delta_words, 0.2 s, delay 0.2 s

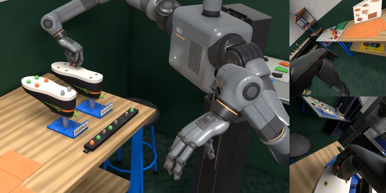R -291 783 1682, -2 100 1, 97 2 -22, 9, tips 16 31 123, 24 56 124, 6 57 124, -13 42 57. L 142 596 752, 0 100 0, 89 0 45, 96, tips 17 13 122, 29 -106 123, 6 -107 125, -18 -107 121. Base. Camera 978, 2 49 87, 100 -5 0

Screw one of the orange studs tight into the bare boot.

R down 7 near 4 tipnear 1 cw 54 tipright 1 close 9t502516495i499494497m500493497r500500499 L left 1 tipaway 0 B500500500
